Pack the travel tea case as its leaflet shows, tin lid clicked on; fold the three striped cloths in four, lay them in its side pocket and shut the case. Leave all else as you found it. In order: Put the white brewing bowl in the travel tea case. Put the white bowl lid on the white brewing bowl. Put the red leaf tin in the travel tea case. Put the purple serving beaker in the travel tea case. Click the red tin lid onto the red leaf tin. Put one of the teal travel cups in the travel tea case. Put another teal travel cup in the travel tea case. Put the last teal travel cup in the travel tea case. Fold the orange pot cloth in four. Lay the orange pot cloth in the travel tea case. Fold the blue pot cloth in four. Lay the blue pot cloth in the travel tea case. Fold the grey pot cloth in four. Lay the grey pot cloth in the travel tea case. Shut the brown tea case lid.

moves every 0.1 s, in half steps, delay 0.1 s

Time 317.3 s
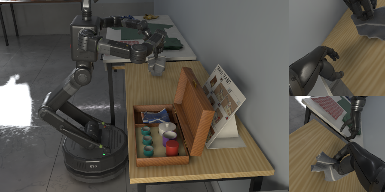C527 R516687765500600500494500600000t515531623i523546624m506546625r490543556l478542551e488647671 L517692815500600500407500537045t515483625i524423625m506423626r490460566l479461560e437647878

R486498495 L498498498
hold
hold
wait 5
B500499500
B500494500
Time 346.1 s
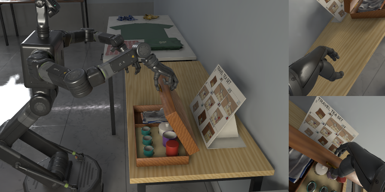C527 R521654570503600500600497506048t515515624i524579626m506578625r490540566l479539559e428632535 L476692713500600500407500537045t515483625i524423625m506423626r490460566l479461560e396647776

R500498500
R502498500 B498500500
R510498501 B495500500
R514496501 B492499500
R518494501t501502501 B490499500
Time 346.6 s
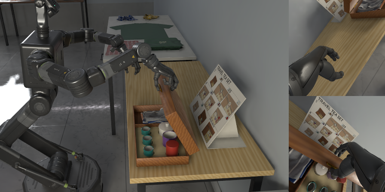C527 R521655570503600500600497506049t515515624i524579626m506578625r490540566l479539559e428632537 L475692713500600500407500537045t515483625i524423625m506423626r490460566l479461560e394647776

R524496501 B487500500
R528498502 B485500500
R530498504t500502500 B485500500
R530496502 B485500500
R528498502 B486500500
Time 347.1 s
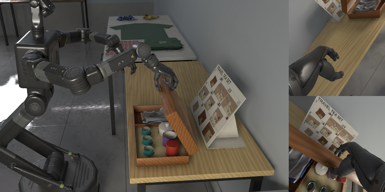C527 R521654570503600500600497506048t515515625i524579626m506578625r490540566l479539559e425631542 L468692712500600500407500537045t515483625i524423625m506423626r490460566l479461560e387646776

R526498502 B487500500
R520498501 B490500500
R516498501t499501500 B492500500
R508498500
hold
